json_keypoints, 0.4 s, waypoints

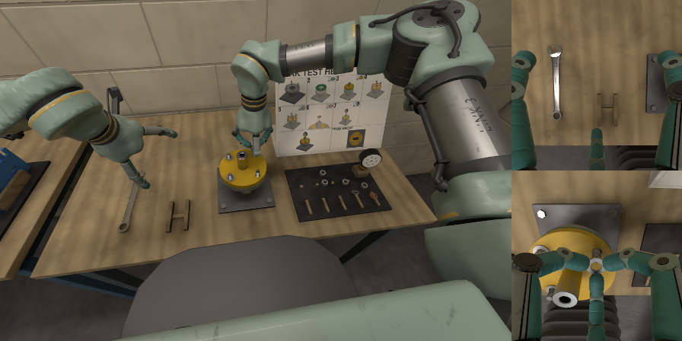R 517 -65 964, 0 0 -100, -50 -86 0, 17, tips 0 -18 133, 14 8 133, -14 8 132. L 478 216 1030, 48 0 -88, 43 -87 23, 142, tips 0 82 147, 71 -41 147, -71 -41 147. Base. Head -8 52. Camera 101 -10 1391, 61 -9 -79, -14 -99 0
{"right": {"points": [516.8, -65.1, 1084.0, 526.8, -49.0, 964.0, 508.0, -81.3, 964.0], "thumb": [0.0, -17.7, 132.6], "index": [14.2, 7.9, 132.5], "middle": [-14.1, 7.9, 132.4]}, "left": {"points": [421.0, 215.7, 1135.2, 513.1, 145.0, 1048.7, 443.1, 286.2, 1010.6], "thumb": [0.0, 81.8, 146.8], "index": [70.6, -41.0, 146.6], "middle": [-71.1, -40.9, 146.7]}, "base": [0.0, 0.0, 0.000], "head": [-0.142, 0.900]}

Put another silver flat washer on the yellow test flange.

{"right": {"points": [516.3, -65.3, 1072.6, 522.6, -55.6, 952.6, 511.2, -75.1, 952.6], "thumb": [0.0, -12.7, 129.6], "index": [7.3, 4.0, 127.7], "middle": [-7.1, 4.0, 127.6]}, "left": {"points": [420.8, 215.4, 1135.3, 512.9, 145.0, 1048.6, 443.1, 285.9, 1010.9], "thumb": [0.0, 81.6, 147.3], "index": [70.5, -40.9, 146.6], "middle": [-70.4, -41.2, 146.4]}, "base": [0.1, 0.2, 0.000]}
